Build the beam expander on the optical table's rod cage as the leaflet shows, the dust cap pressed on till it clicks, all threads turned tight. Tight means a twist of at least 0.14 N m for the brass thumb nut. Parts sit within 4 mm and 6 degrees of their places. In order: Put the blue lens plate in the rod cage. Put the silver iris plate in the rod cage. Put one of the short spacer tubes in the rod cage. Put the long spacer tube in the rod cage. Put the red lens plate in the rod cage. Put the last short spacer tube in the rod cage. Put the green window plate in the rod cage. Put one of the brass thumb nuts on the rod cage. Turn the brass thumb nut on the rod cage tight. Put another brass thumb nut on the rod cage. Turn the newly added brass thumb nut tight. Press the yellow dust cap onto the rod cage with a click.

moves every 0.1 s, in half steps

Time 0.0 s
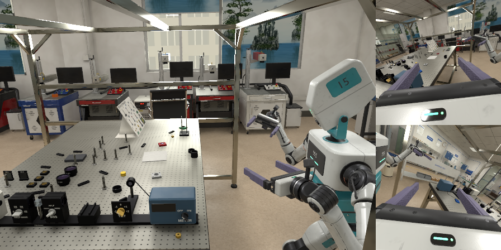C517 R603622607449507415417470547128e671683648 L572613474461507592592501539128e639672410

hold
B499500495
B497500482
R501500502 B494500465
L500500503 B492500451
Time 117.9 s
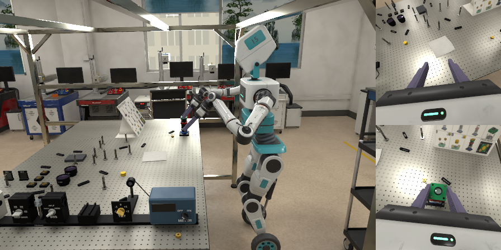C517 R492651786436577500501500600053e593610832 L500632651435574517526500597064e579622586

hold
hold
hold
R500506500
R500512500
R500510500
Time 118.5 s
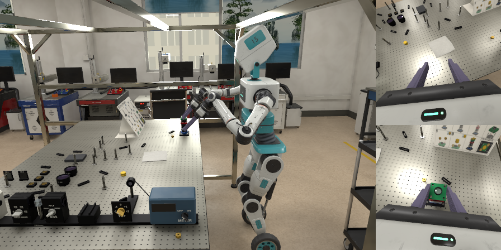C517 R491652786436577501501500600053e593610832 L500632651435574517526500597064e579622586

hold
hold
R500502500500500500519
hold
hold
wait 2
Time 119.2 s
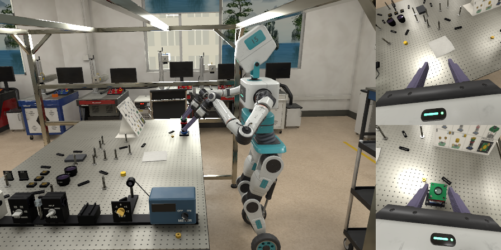C517 R491653786436576501501500600072e593611832 L500632651435574517526500597064e579622586

hold
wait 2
R507486499
R516472500500500500472
R521458497
R525448492499498496500
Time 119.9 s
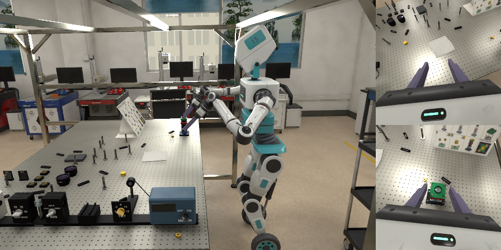C517 R494647785435576500501500600072e594608833 L500632651435574517526500597064e579622586

R517446480498492489500
R507450471498488483500
R501460473500490484500
R500472479501492489500
R501486489
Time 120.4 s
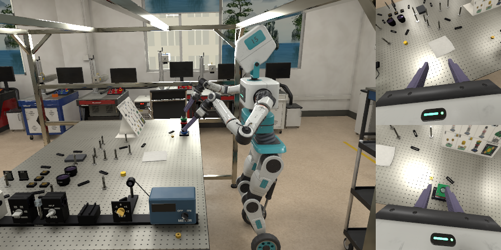C517 R497635779445583495492501600044e586606830 L500632651435574517526500597064e579622586

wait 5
R498500501
hold
hold
hold
B500500502
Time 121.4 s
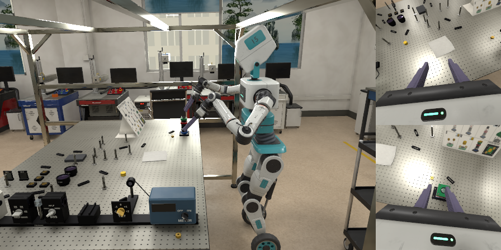C517 R497635779445584495492501600044e585606830 L500632651435574517526500597064e579622586

B500500510
B500500521
R499500498 L500500497 B500500531
B500500540
R499500498 B500500550
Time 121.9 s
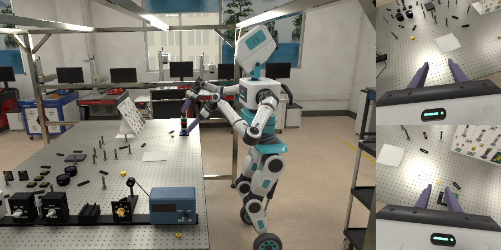C517 R490635766446584490483501599044e574606825 L505631639434574511517500599064e590622582

R500500497 B500500558
L502500499 B500500564
L502500499 B500500569
R500500500 B500500574
B500500576
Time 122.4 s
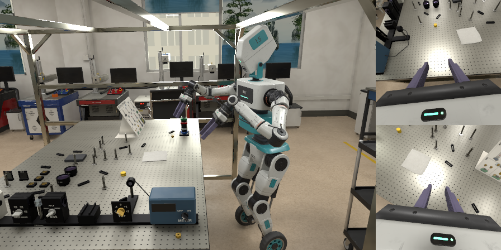C517 R479635728451584477459501591044e545606805 L526631608433574494491500600064e622621574

B500500577
B500500577
B500500575
B500500571
B500500567
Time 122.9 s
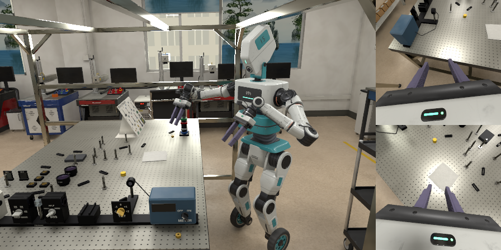C517 R478635682459584464434501575044e519606775 L558631581437574475463500593064e660621577

B500500561
B500500553
B500500544
R498500501 B500500535
B500500525
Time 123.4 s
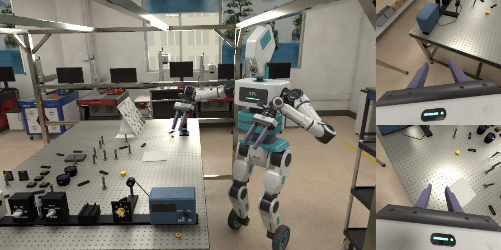C517 R485635652467584456421501561044e507606752 L582631569443574464446500584064e684622584

R500500503 L498500501 B500500515
R498500504 L496500501 B501500507
B507500507
B516500515
B526500526
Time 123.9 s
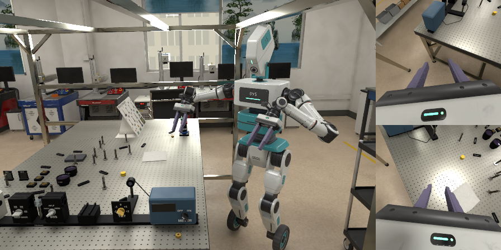C517 R486635644469583454418501557044e503606744 L587631564445574461442500581064e687622584

R500502494 L500504497 B536501536
L502502499 B544502545
L502502496 B551503552
R500500497 B557503558
R500500497 B561503563
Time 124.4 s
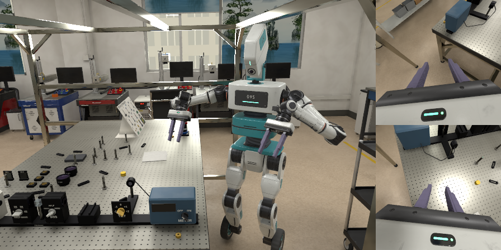C517 R484635597478584450409501541044e482606699 L598631538453574452428500569064e692622576

R500502497 B564504566
B566504568
B566504568
B564504566
L501500502 B561504563
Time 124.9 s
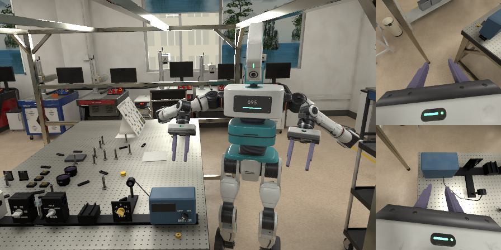C517 R496635532492584446401501516044e468606630 L621632504467574441413500549064e703622565

B557504559
B552503553
B545502546
L498498501 B537501538
R498498504 B528501529
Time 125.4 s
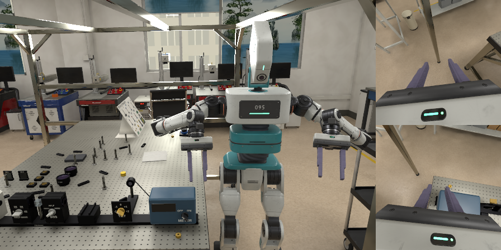C517 R516635486502584446400501497044e470606577 L644632483479574436405500531064e713622559

B518500519
L498498501 B509500509
R498498504
hold
hold
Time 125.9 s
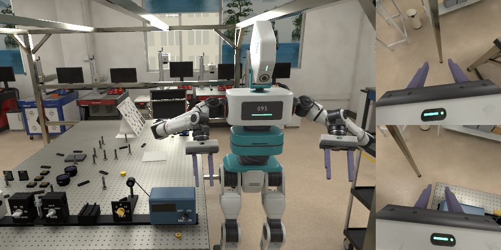C517 R520635479504584445400501494044e471606568 L649632480482574435404500527064e714622558

hold
R489512496506500500500
R476524494513502500500
R464536489521502500500
R451548486527502501500
